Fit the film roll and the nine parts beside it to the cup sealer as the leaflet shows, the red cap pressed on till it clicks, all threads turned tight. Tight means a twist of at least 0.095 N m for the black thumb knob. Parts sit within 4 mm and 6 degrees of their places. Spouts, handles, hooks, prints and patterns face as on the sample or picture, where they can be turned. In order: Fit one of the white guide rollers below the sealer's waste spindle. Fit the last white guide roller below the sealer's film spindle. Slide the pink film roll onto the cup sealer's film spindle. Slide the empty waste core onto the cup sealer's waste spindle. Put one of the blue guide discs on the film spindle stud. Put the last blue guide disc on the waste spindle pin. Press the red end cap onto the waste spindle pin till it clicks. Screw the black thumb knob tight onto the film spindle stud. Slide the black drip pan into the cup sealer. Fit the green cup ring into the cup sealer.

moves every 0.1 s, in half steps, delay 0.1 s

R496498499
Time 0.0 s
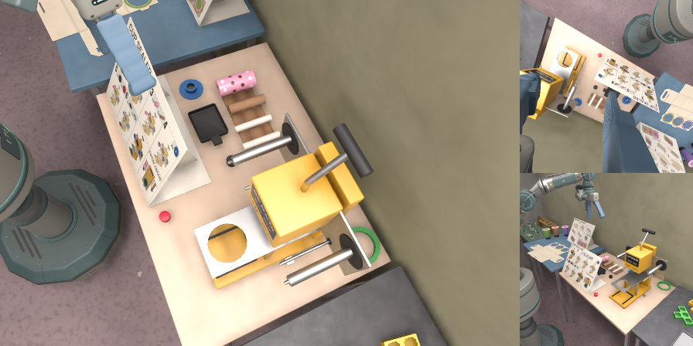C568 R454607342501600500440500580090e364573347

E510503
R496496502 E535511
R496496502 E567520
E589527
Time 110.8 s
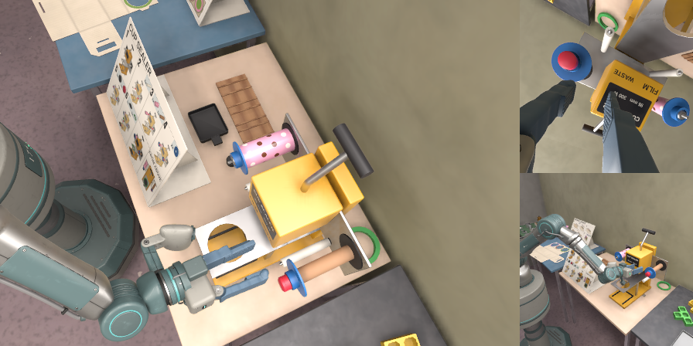C568 R509673284586526544451516586049e394598292

R456458599484492534500
R457460603485494532500
R457464603484494530500
R462470605484494529500
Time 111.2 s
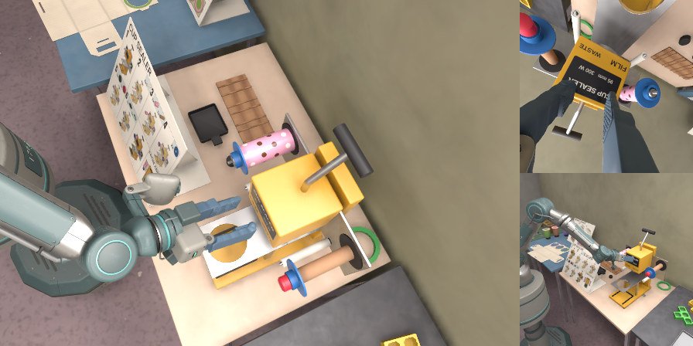C568 R501666304576549543445512583049e384580307

R468476607484494530500
R476484612485494527500
R484494612484494526500
R491506611485496524500
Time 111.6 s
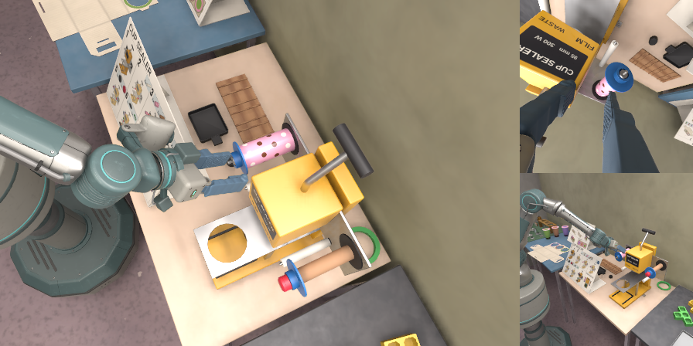C568 R496662326564566539440511579049e377571321

R500516610486496523500
R503528607486496523500
R505540603487498523500
R504556595485500525500
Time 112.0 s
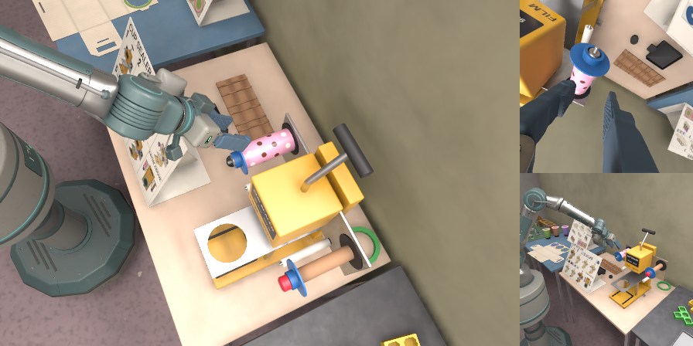C568 R496667348551579533436508577049e379571332

R503568585485500525500
R500584571486500525500
R498594555486502525500
R496604540484504524500
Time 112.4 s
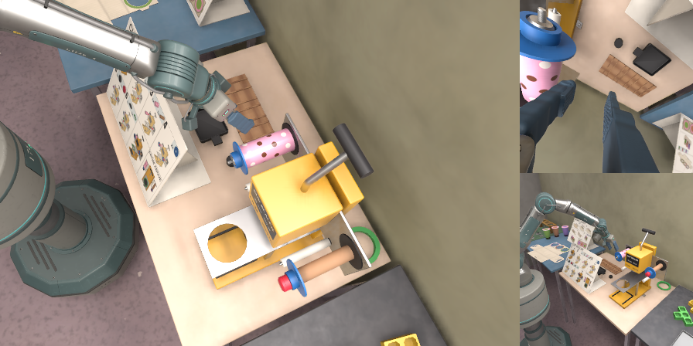C568 R498682364536590525435505576049e389578341

R496608529485506524500
R494610516485506524500
R492610506485506524500
R488612496484506523500
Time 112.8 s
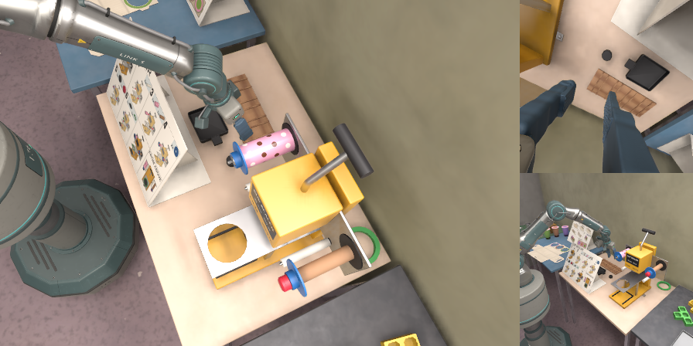C568 R498704369521597514438502578049e402591348

R484612488485508522500
R481606482487508520500
R480598480487508518500
R485574484491504513500
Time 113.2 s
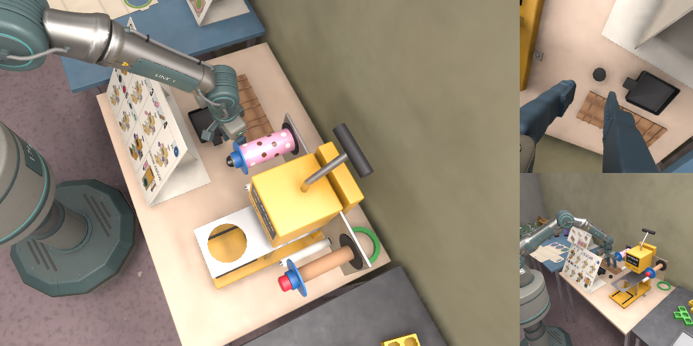C568 R495727367506600503442501581049e412607351

R488548489494504508500
R493520493498502503500
hold
hold
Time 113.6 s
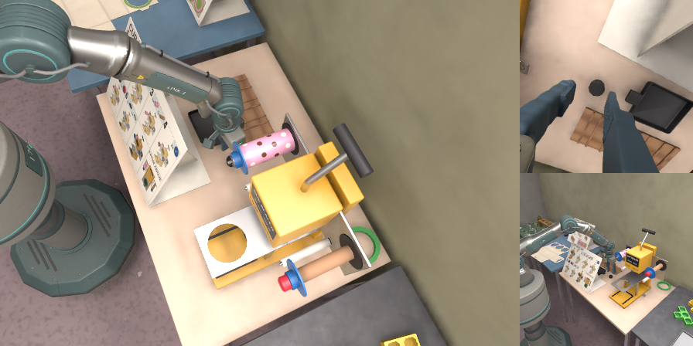C568 R494736364500600499443501582049e417616352

hold
R499510502
R501526503
R501544503
R499550502
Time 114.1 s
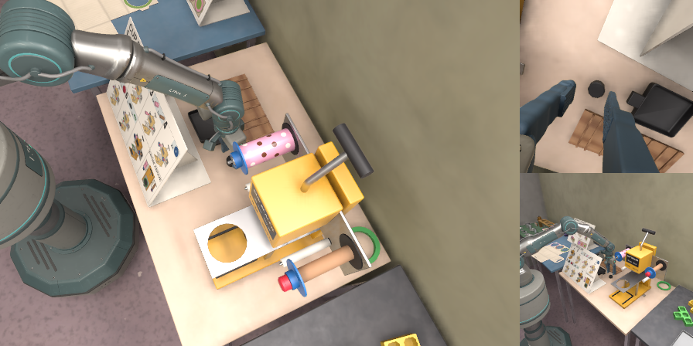C568 R494740365500600499443501582049e418618352

R498546499
R498534499
R499520497
R499510497
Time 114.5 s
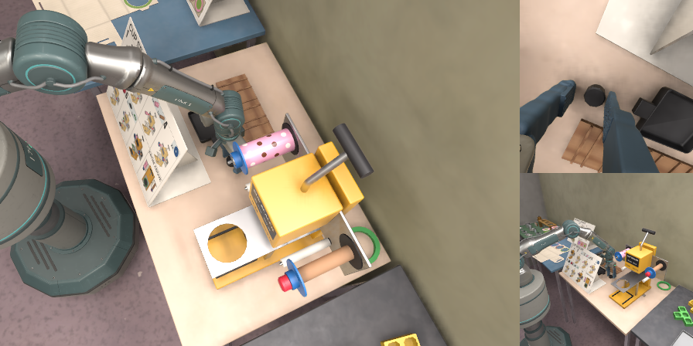C568 R494749365500600499443501582049e420625353

R499502497
hold
R497496501500500500477
hold
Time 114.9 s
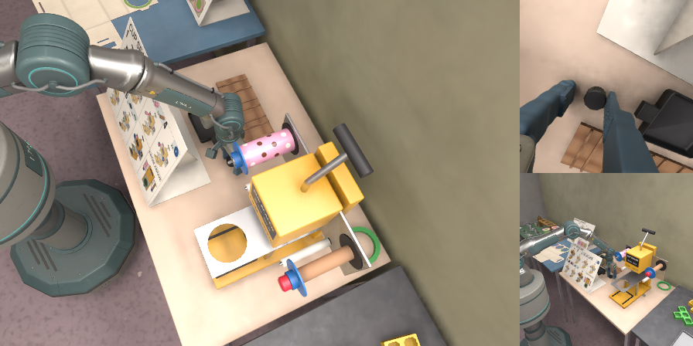C568 R494750364500600499443501582049e421626353

hold
hold
hold
hold
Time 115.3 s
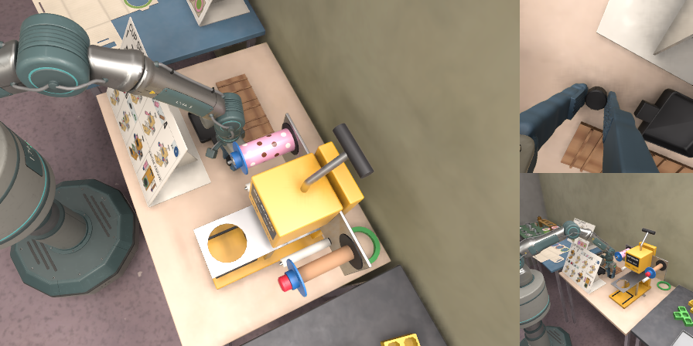C568 R495750364500600499443501582032e421626353

hold
R497484501500500500494
R497472501
R497458501
R497460501
R497470501
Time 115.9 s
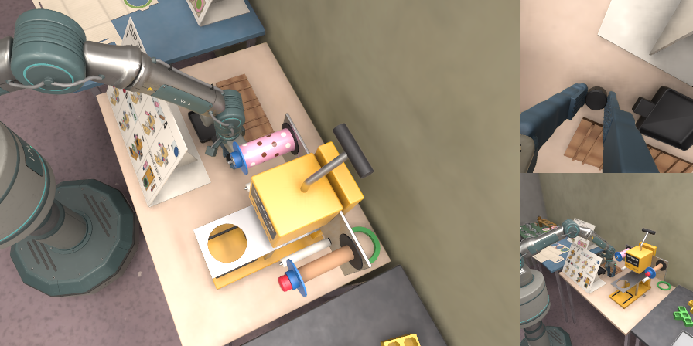C568 R495746364500600499443501582032e420623353

hold
hold
hold
R501482506502500497500
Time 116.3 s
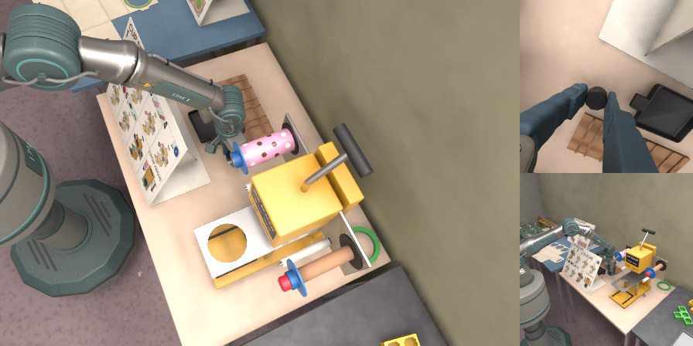C568 R494742364500600499443500582032e419621352

R504464512506500495500
R509432523511500491500
R510412531516502487500
R513394533521502483500
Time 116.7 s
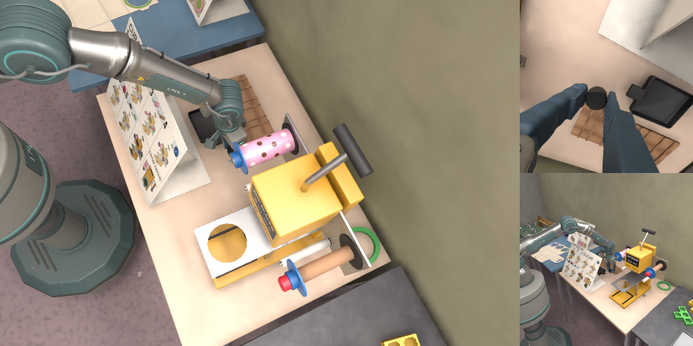C568 R496734367504600505443499582032e417616352

R513388531522502481500
R510384524524504482500
R505384518525504481500
R497386505528504480500
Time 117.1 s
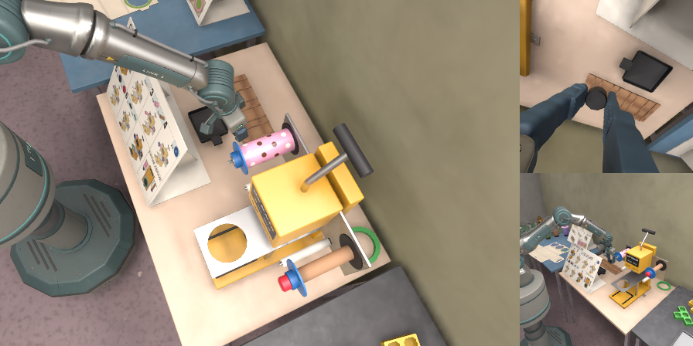C568 R499712373517597519445493583032e409601350

R487388494528506478500
R478396482529508476500
R472410472529508475500
R469428465528508479500
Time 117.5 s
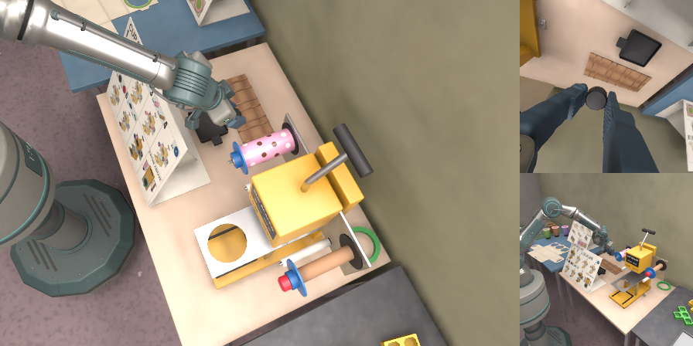C568 R496691371534587536447486583032e396585343

R470444462526508480500
R472454462523508480500
R474462460522510479500
R475466455524512479500
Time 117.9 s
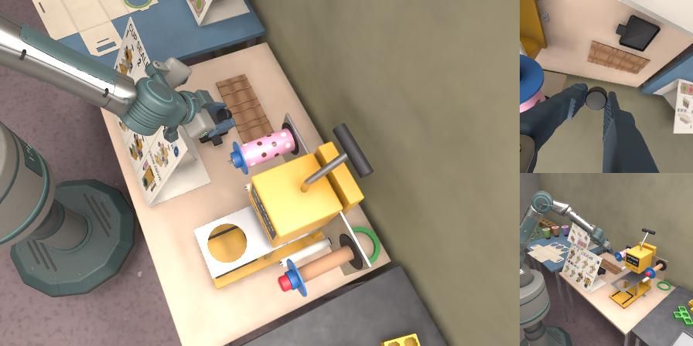C568 R491680363548574547449479583032e385576336

R477470451523512477500
R481474448523512474500
R485478445523514473500
R489484443524516472500
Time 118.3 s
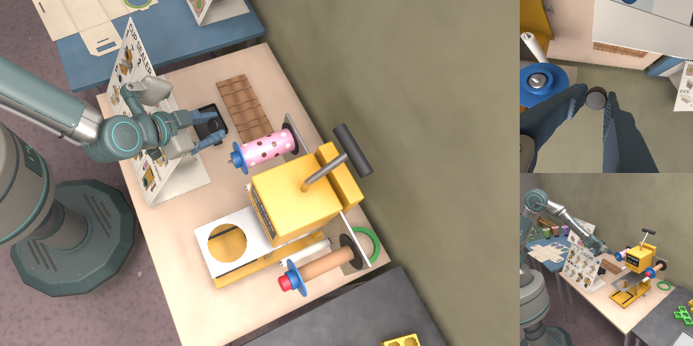C568 R486675353562557553452474584032e380572329

R494488443522516471500
R497494446522516469500
R499500450521516469500
R502506453520518469500
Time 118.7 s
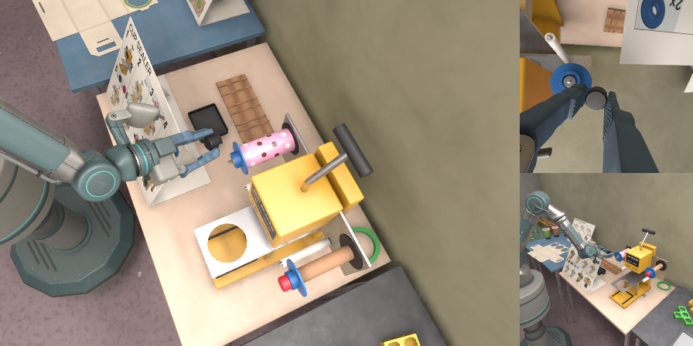C568 R486674342577535553456470584032e381574322

R505512460519518469500
R511520468518518469500
R516524475518518471500
R514522483513514479500
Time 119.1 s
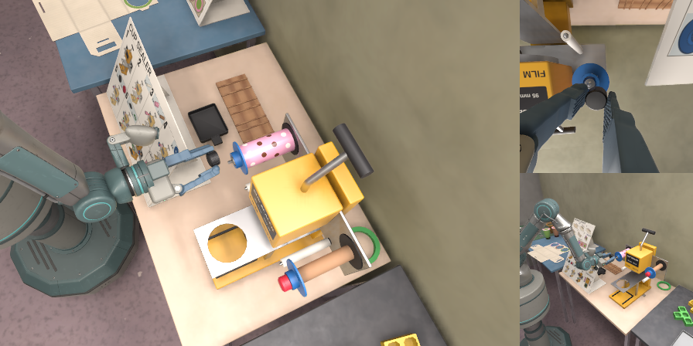C568 R488678334588511546459467585032e391583316

R509514492510508485500
R504504498
R500500500502502496500
hold
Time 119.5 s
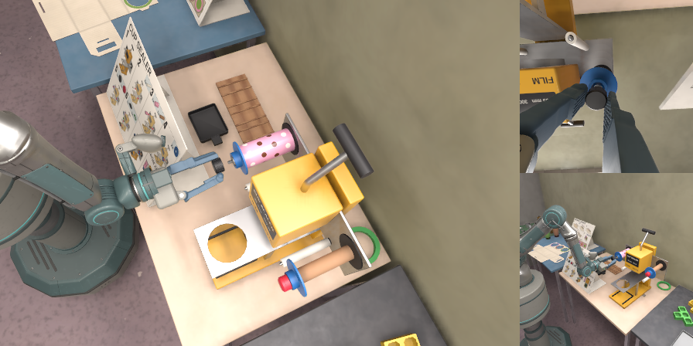C568 R490680332591500542461466585032e399592314

hold
hold
R505498503
R511498505
R514498509
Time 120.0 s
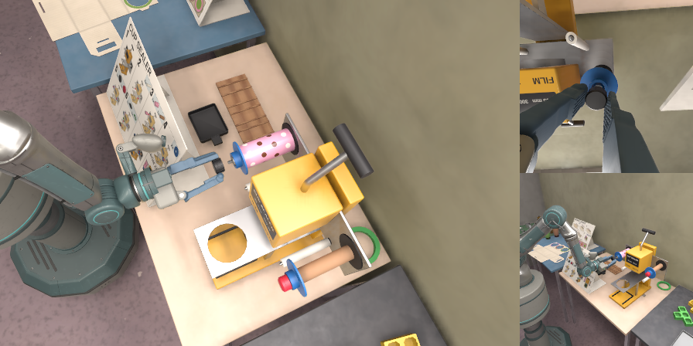C568 R490681332591500541461466586032e400592315

R512498508
R510496507
R508496506
R506496505
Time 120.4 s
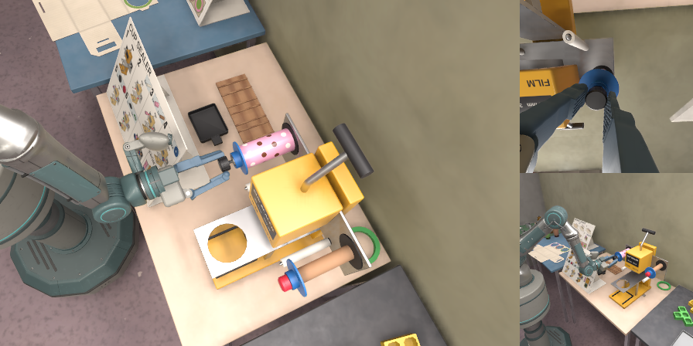C568 R494681333591500542461466586032e401593316

R506498505
hold
hold
R503492499540498519500
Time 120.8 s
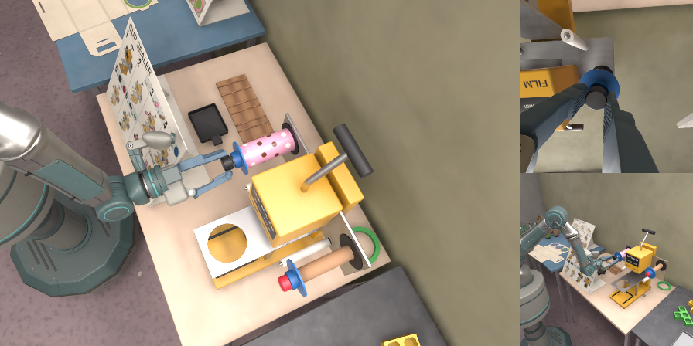C568 R495681334591500541461466586032e401593316

R504488495582498538500
R506486492605500549500
R506488492605500548500
R507490490607500549500
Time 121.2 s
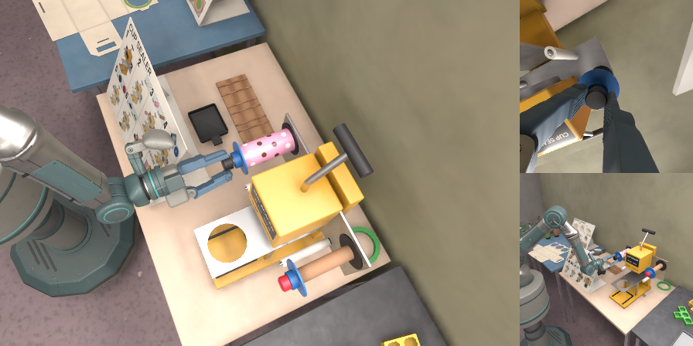C568 R495679333591501542472426561032e400593316

R507494490607500549500
R507498490607500549500
R507500490607500549500
R507504490607500551500
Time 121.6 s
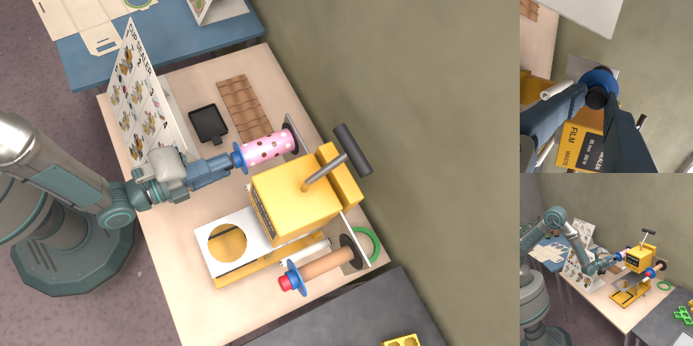C568 R497679330590500543503400493032e400593314

R506506492607500551500
R505508494607500549500
R504510497607500549500
R503510499607500550500
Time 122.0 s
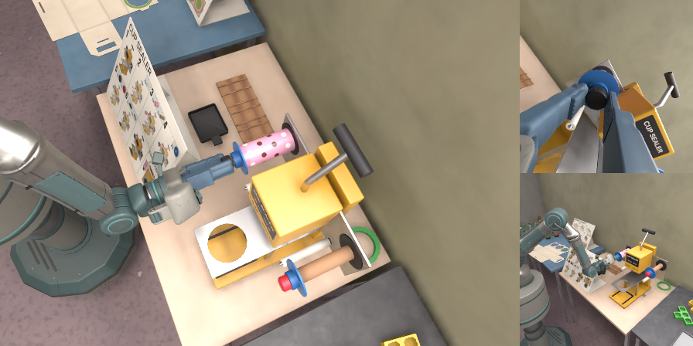C568 R498680328591499542532437430032e402595312

R501512503607500551500
R500512504607500551500
R499510507602500559500
R499510510605500551500
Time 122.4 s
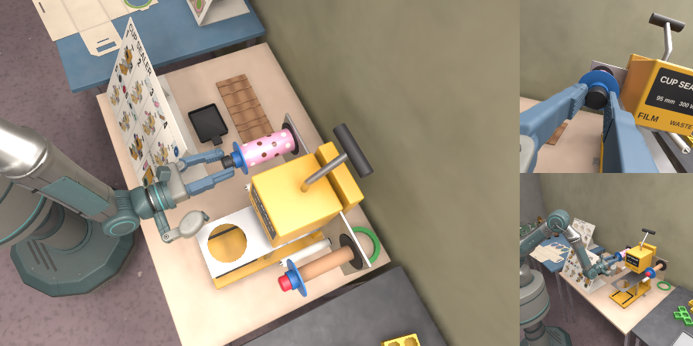C568 R498683327591499541541513410031e403597312

R496508514607500549500
R495506515607500549500
R495502517607498549500
R495500517607498549500
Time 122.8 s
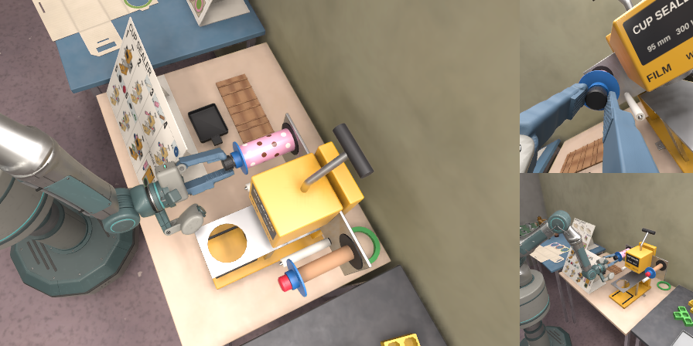C568 R498686328591499541528575439031e404599313

R495496517600498546500
R497494512565498531500
R499494506527498512500
hold
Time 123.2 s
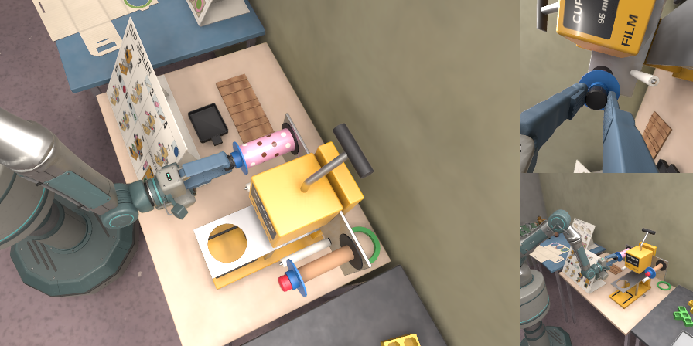C568 R496686331591500541497600507031e404598314

hold
R497496501500500500500
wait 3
R497496501500500500512
hold
hold
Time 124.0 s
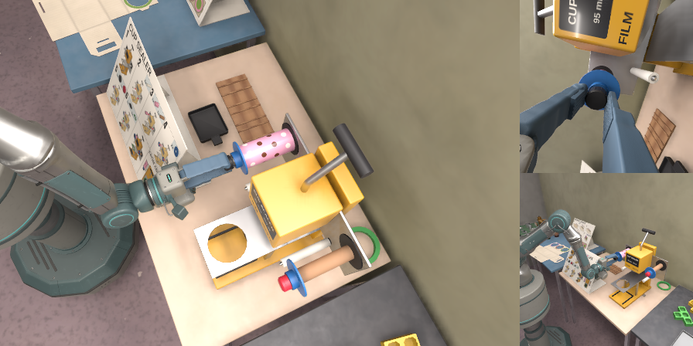C568 R496686331591500541496599509031e404598314

hold
hold
R499498502
R501500503496500498500
R503500497466500483500
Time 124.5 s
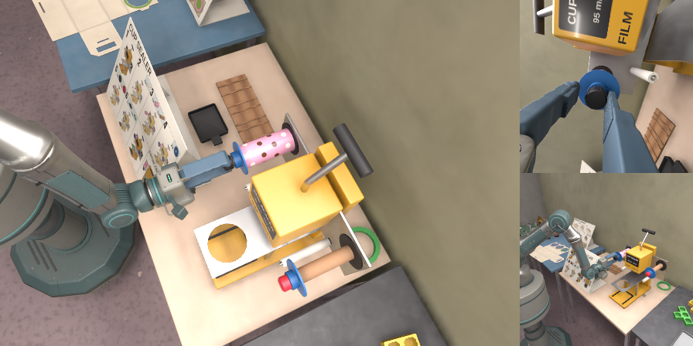C568 R496687331591500541496599509044e404598314

R505498489424500464500
R506494483397500451500
R504490482389500450500
R502486486389500450500
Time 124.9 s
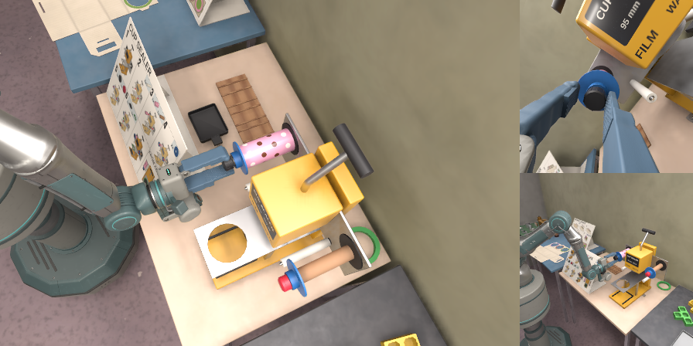C568 R498687330591499541515593467044e405599313

R502482490390500448500
R501480494390500448500
R500478496389500448500
R498476499387500449500
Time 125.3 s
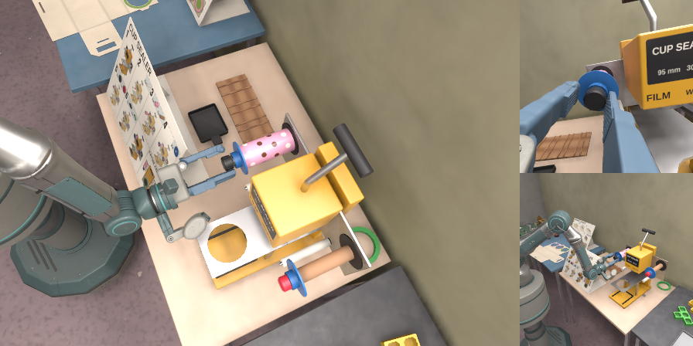C568 R499684327591499542539534415044e404598312

R497476503387500448500
R493478508392500443500
R493482510390500448500
R492484512390500448500
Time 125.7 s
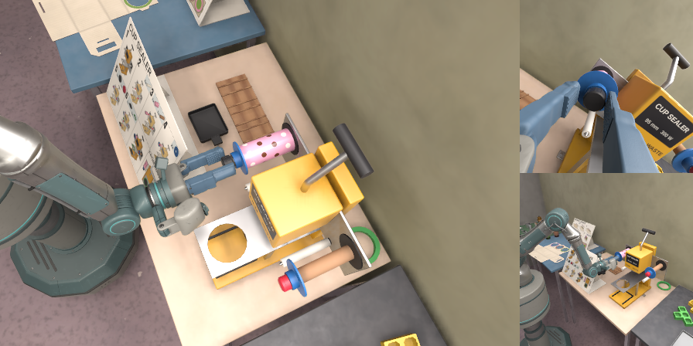C568 R499681327591500542539461416044e401595312

R490486515389500450500
R488490516389500450500
R489492519390500448500
R490498517389500448500
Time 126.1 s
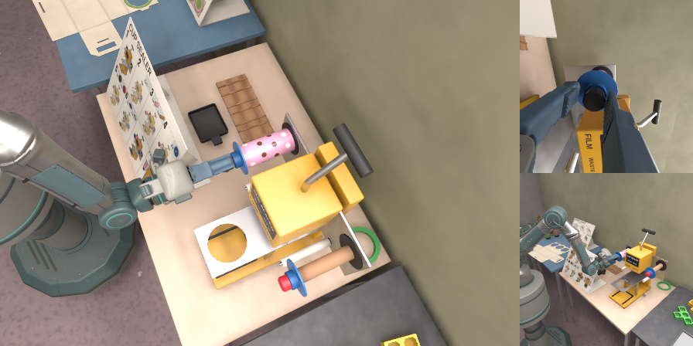C568 R497678330591500542510402480044e400592315

R490502517388500448500
R488506516388498448500
R491510515389498449500
R493512510389500450500
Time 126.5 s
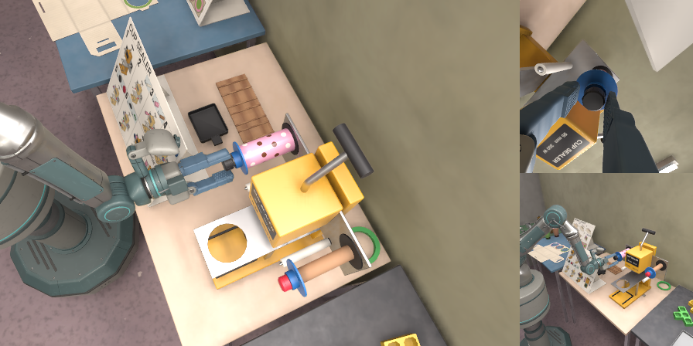C568 R496678333591500542479414546044e400592316

R494514508391500450500
R495508502423500465500
R497504496466500483483
R500498496493500496500
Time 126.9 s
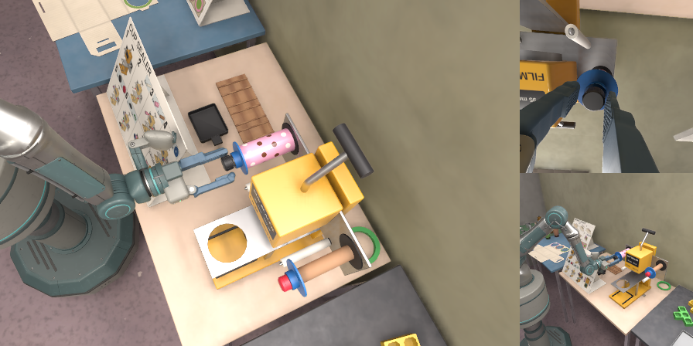C568 R495682335591501542459483590044e402594317

hold
hold
R497496501
hold
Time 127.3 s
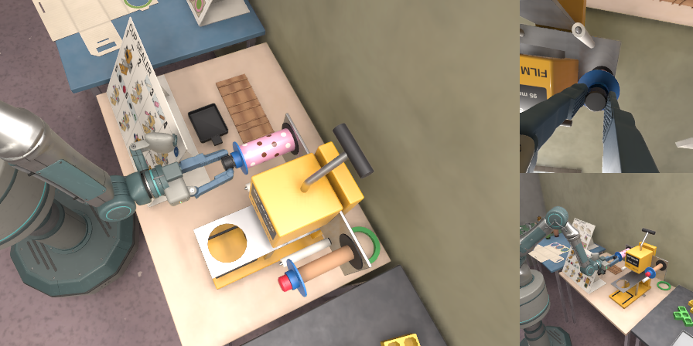C568 R496682335591501542459486590032e402594317

hold
R498490499542500520500
R499484497586500539500
R501482494609500550500
R502484492611500551500
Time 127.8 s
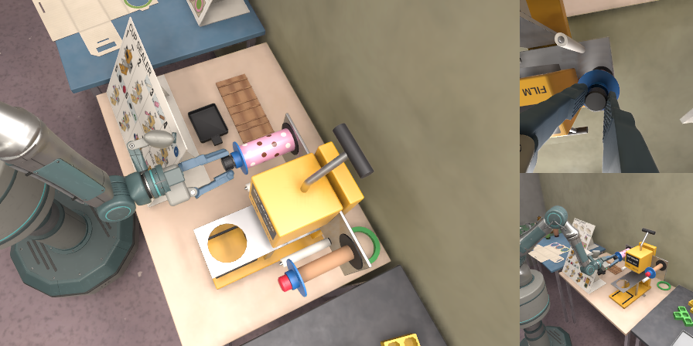C568 R496680334591501542464448578032e401593316

R503488488611502552500
R503490488611502551500
R504494487611502551500
R504498487611502551500
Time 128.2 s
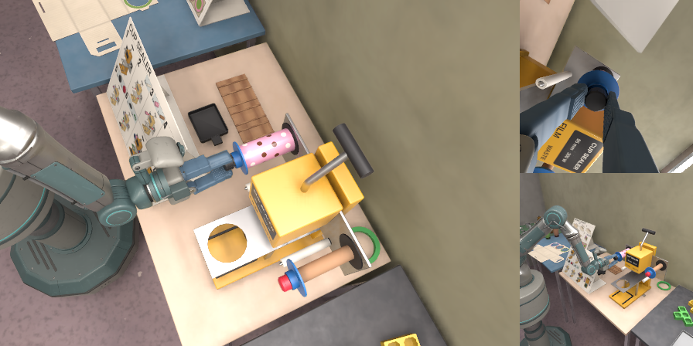C568 R497679332590500543493402516032e400593315

R504502487610502553500
R503504488610500553500
R503508490612500554500
R502510492610500553500
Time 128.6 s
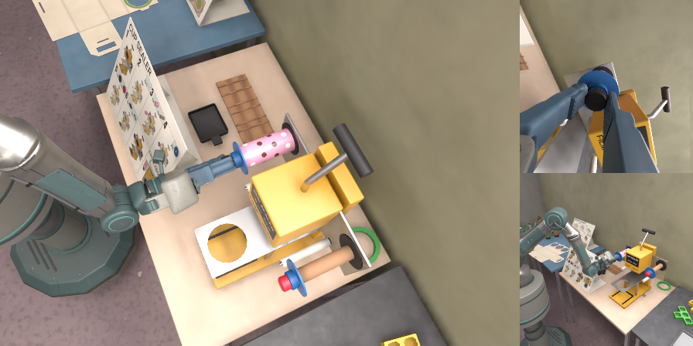C568 R498679329590499543526422443032e401594313

R500512496610500553500
R498512499610500552500
R496512503611500552500
R495512504611500552500
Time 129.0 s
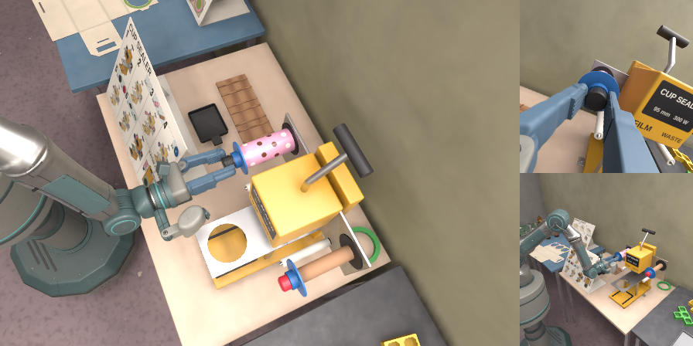C568 R499682327591499541541495409032e403597312

R495512510616498537500
R494510510611498551500
R492508514611498551500
R491504516610498552500
